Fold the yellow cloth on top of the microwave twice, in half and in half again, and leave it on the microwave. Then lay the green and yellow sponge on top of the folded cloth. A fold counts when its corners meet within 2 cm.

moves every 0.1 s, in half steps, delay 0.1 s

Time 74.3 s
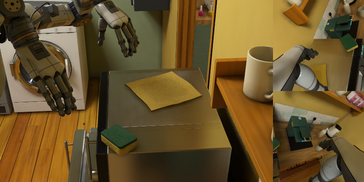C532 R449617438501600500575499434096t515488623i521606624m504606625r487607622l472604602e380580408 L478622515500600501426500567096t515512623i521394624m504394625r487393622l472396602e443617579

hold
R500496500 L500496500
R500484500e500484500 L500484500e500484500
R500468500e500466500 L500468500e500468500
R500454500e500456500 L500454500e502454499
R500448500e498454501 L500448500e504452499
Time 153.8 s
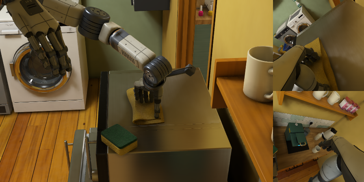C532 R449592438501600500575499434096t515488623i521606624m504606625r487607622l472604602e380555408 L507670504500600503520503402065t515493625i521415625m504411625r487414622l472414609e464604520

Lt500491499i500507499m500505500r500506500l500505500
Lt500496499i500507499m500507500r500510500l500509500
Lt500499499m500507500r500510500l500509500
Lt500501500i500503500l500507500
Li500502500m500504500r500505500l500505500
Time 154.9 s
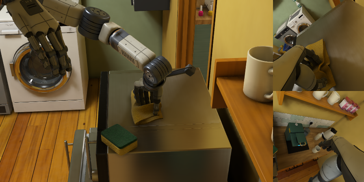C532 R449592438501600500575499434096t515488623i521606624m504606625r487607622l472604602e380555408 L507670504500600503520503402040t516481624i521428625m504424625r487431622l472429609e464604520

Li500501500r500502500l500501500
L502498499m500501500
hold
L500498500
L500496500
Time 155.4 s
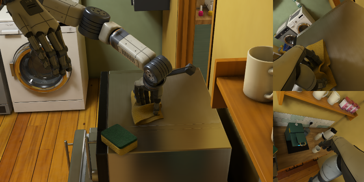C532 R449592438501600500575499434096t515488623i521606624m504606625r487607622l472604602e380555408 L507669504500600503520503402040t516482624i521429625m504425625r487432622l472430609e464604520

L500496500
L500496500
L500490500
L500482500t499504500i500492500m500496500r500488500l501490500
L500474503t500515500i500481500m500485500r500478500l500479499
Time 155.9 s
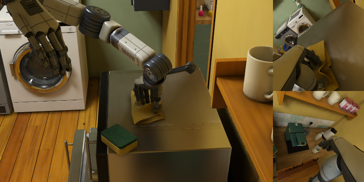C532 R449592438501600500575499434096t515488623i521606624m504606625r487607622l472604602e380555408 L507667504500600503520503402042t515483624i521427625m504424625r487429622l472427609e464603521

L500470503t500514500
L500470500r500489499l500490499
L500476497m500497500
L500484500r500498500l501499500e505486506
hold
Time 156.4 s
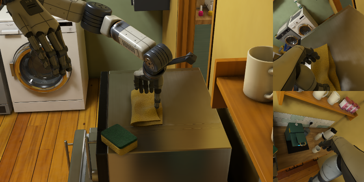C532 R449592438501600500575499434096t515488623i521606624m504606625r487607622l472604602e380555408 L507660504500600503520503402071t515497624i521410625m504410625r487410622l472408608e466600524

hold
hold
L496504485498506501500t500488500i500512500m500512500r500512500l500511501
L494508471496510501500t500490500i500505500m500502500r500507500l500506501
L492510462494514499500t500496500i500503500m500503500r500502500l500503500
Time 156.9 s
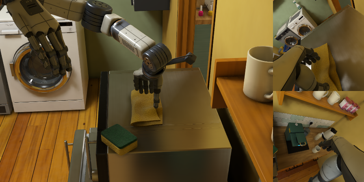C532 R449592438501600500575499434096t515488623i521606624m504606625r487607622l472604602e380555408 L507661501499600502517502401056t515488624i521417625m504417625r487417622l473416609e466600523

L491510461496516498500t500496500i500504500m500505500r500504500l500503500
L491510461497516500500t500490500i500507500m500505500
L491510461496514501500t500497500i500504500m500504500r500504500
L493508467494512499500t500491499i500505500m500503500r500502500
L494508474496510498500t500503500i500499500m500502500
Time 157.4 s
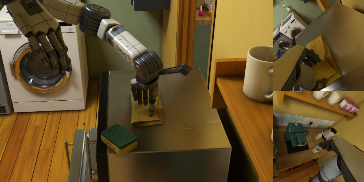C532 R449592438501600500575499434096t515488623i521606624m504606625r487607622l472604602e380555408 L504663491500600498503498400044t515481624i521423625m504421625r487421622l473419609e465602519

L496504485497506500500i500499500
hold
hold
hold
L500506503
L501518504
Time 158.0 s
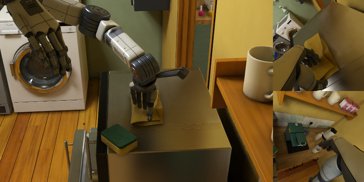C532 R449592438501600500575499434096t515488623i521606624m504606625r487607622l472604602e380555408 L504664489500600496500496400047t515484624i521422625m504422625r487421622l473419609e464602518

L501524504
L500524503502500499500
L500520500
L499512498
L500506500
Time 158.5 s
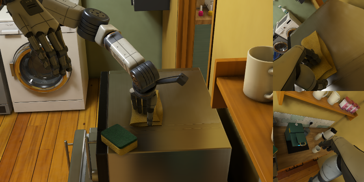C532 R449592438501600500575499434096t515488623i521606624m504606625r487607622l472604602e380555408 L504669490500600497501497400047t515485624i521422625m504422625r487421622l473419609e463604517

L500506500
L500506500m500499500
L500506500
hold
Lr500499500
hold
Lm500499501
Lr500499500
hold
L493504501498508501500
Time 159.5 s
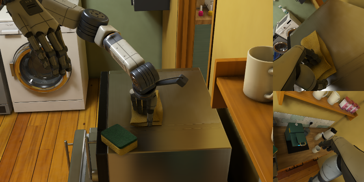C532 R449592438501600500575499434096t515488623i521606624m504606625r487607622l472604602e380555408 L504670490500600497501497400047t515485624i521422625m504422625r488421622l473419609e463605516

L481504502498520501500
L471506506500530500500i501499500m499498501
L464506506499534498500
L462504508498536501500
L464504506498536501500
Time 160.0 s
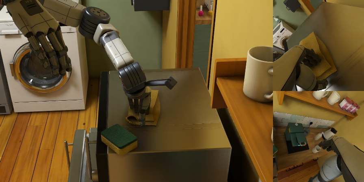C532 R449592438501600500575499434096t515488623i521606624m504606625r487607622l472604602e380555408 L498670490500600497478497402048t515485624i522421625m504422625r488421622l473419609e464606528

L465506508500536500500
L464506509501538502500i499500500
L464506509500538503500i499501500m500498500
L464506509498536501500
L463506512498536501500
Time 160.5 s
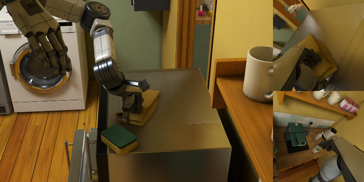C532 R449592438501600500575499434096t515488623i521606624m504606625r487607622l472604602e380555408 L489670492499600497447497415048t515485624i521421625m504421625r488421622l473419609e463605538

L463504512500536503500
L466506512500536503500i500502500
L466506512500538503500r500501500
L467506514500538503500
L467506517501536502500
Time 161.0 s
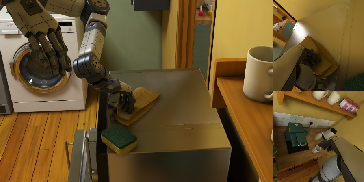C532 R449592438501600500575499434096t515488623i521606624m504606625r487607622l472604602e380555408 L480670496497600498422497438048t515485624i521421625m504421625r488421622l473419609e462603547

L468506518501536502500i500503500
L470506517500536503500m499499501
L470506520500538503500
L470506520500538503500
L471508521500536503500
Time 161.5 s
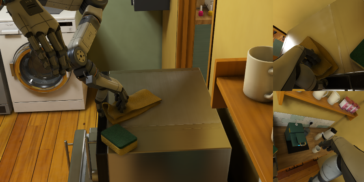C532 R449592438501600500575499434096t515488623i521606624m504606625r487607622l472604602e380555408 L473670500497600499407497464048t515485624i521422625m504422625r488421622l473419609e460599555

L472508520500536503500
L472506520501536502500m500499501
L475506517501532502500
L483506514501522504500
L491506508501510504500
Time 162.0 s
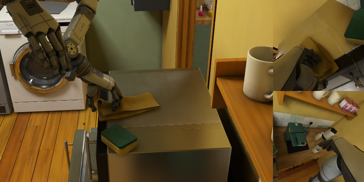C532 R449592438501600500575499434096t515488623i521606624m504606625r487607622l472604602e380555408 L466670504498600500400498497048t515485624i521422625m504422625r488421622l473419609e455593566

hold
hold
L495508504500502500500
L490508510499512493500
L484510515500522487500
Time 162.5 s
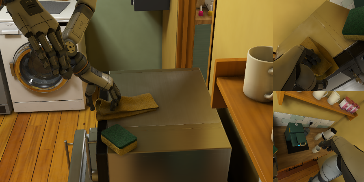C532 R449592438501600500575499434096t515488623i521606624m504606625r487607622l472604602e380555408 L466670505499600500400499501048t515485624i521422625m504422625r488421622l473419609e455593566

L482510520500524482500
L483510517499522477500
L485510510499510473500
L484510503499498470500m500499500
L486510499498492468500
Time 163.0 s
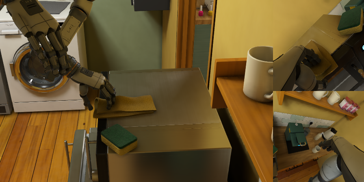C532 R449592438501600500575499434096t515488623i521606624m504606625r487607622l472604602e380555408 L462672508523597498404523516048t515485624i521422625m504421626r488421622l473419609e453597567

L487510497498490468500
L487510497499490467500
L487510497498490466500
L487514497498492466500
L489516496498492466500m500501500
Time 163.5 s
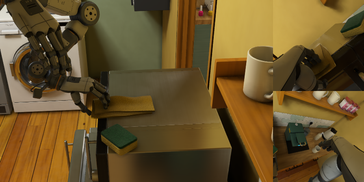C532 R449592438501600500575499434096t515488623i521606624m504606625r487607622l472604602e380555408 L460674508552585499415552507048t515485624i521423625m504421626r488421622l473419609e450615558

L492516496499492467500i500499500
L493516498499492467500
L493516501499492467500
L493512498498492466500m500502499
L496508498498492468500
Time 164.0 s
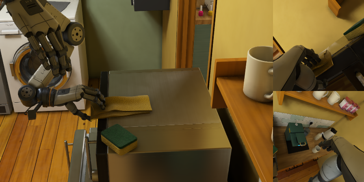C532 R449592438501600500575499434096t515488623i521606624m504606625r487607622l472604602e380555408 L459677507576565502435576500049t515485624i521421625m504420626r488421622l473419609e433630557

L497506497499494473500
L499504498499496483500
L499502498499498493500
hold
hold
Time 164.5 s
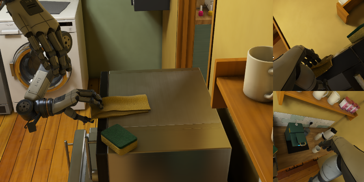C532 R449592438501600500575499434096t515488623i521606624m504606625r487607622l472604602e380555408 L459677507584553505447585497048t515485624i521422625m504422625r488421622l473419609e426635556

hold
L503494500500498500500t500495500i500505500m500505500r500505500l500504500e494500505
L506488498500496500500e492500506
L506486498500494500500i500505500m500504500r500505500e494500505
L509488498t500496500i500505500m500504500r500505500l500503500e495500504
L507490499500496500500t500496500i500505500m500504500r500505500l500504500e493502504
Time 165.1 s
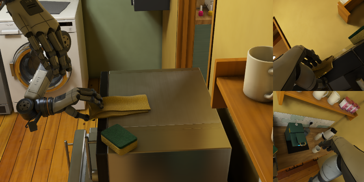C532 R449592438501600500575499434096t515488623i521606624m504606625r487607622l472604602e380555408 L460675506584554508447584495038t515480624i521427625m504427625r488427622l473423609e424635557

L504494499500494500500t500496500i500505500m500504500r500505500e490504500
L500498500500494500500t500496500i500505500m500504500r500505500l500504500e486506499
L499500498500496500500t500496500i500505500m500504500r500505500l500504500e486504499
L497500500t499496500i500505500m500504500r500505500l500504500e486504501
L497500500500498500500t499496500i500505500m500504500r500505500l500505500e487502503
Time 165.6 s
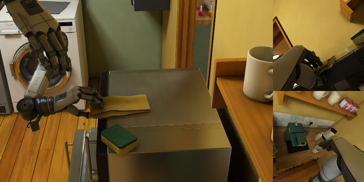C532 R449592438501600500575499434096t515488623i521606624m504606625r487607622l472604602e380555408 L461674506584554511447584493024t516474624i521435626m504433625r488435622l473429609e421636557

L497500500t500496500i500506500m500504500r500505500l500505500e487502503
Lt500495500i500506500m500504500r500505500l500505500e487502503
L497500500t500496500i500506500m500504500r500506500l500506500
L497498500t500495500i500507499m500505500r500506500l500506500e488502504
L497498500t500495500i500508499m500505500r500506499l500506500e485502507
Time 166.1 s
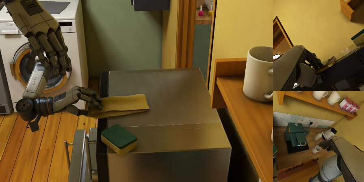C532 R449592438501600500575499434096t515488623i521606624m504606625r487607622l472604602e380555408 L460673506584553512447585493012t515468625i521442626m504439625r488443622l472438610e418636558

L497498500t500495500i500509499m500505500r500506499l500506500e485500507
L497496500t500494500i500504499m500505500r500506499l500506500e488500504
L497496500t500492499m500506499r500506500l500506500e488500504
Lt500497499m500507499r500506500l500506500e488500504
L500498500m500507499
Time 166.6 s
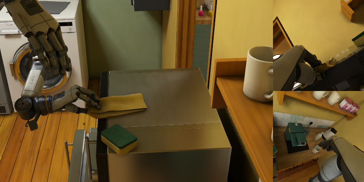C532 R449592438501600500575499434096t515488623i521606624m504606625r487607622l472604602e380555408 L460672506584554512447584493006t515465626i522443627m504445626r487449623l472447610e414637559

Lm500507499l501503499
Lt500493498i499505498m501503498
Lt501488497i499507498m501503498
hold
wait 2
L506486501498498504500e486498509
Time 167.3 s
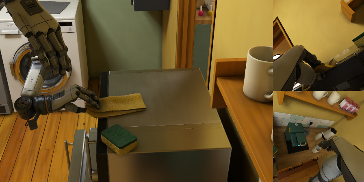C532 R449592438501600500575499434096t515488623i521606624m504606625r487607622l472604602e380555408 L460672506584553512447585493005t515466625i521445626m504446627r487452623l473451609e414637559

L508470501498494507500e477496513
L513462503496492511500e479496515
L515462503495492517500e481494515
L518466503496494527500e482490520
L522470505494498533500e485488520
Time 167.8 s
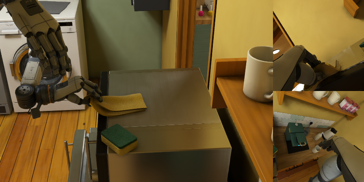C532 R449592438501600500575499434096t515488623i521606624m504606625r487607622l472604602e380555408 L463663507574566515436575487004t515465625i521445626m504447626r487453622l473451609e409635563

L522472505492500535500
L522474505492498535500
L522478505492498535500
L522480505492498535500
L522484505492498535500
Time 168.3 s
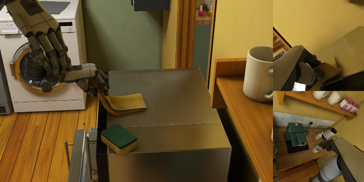C532 R449592438501600500575499434096t515488623i521606624m504606625r487607622l472604602e380555408 L468658509548587510415549481004t515466625i521446626m504447626r487453622l473451609e411633566

L523484507492500538500
L522486505492500538500
L522486505492498538500e535500487
L522488505492498535500e537500485
L522490505492500535500e537500482
